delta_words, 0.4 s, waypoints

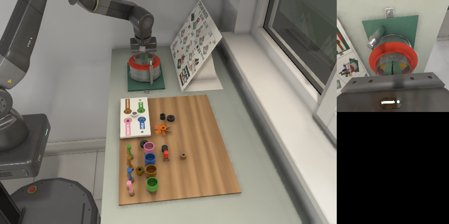R -106 678 1121, -2 98 20, -99 0 -12, 2. Base. Camera 773, 0 66 75, 100 0 0

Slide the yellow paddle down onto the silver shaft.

R right 0 open 15 B500500500
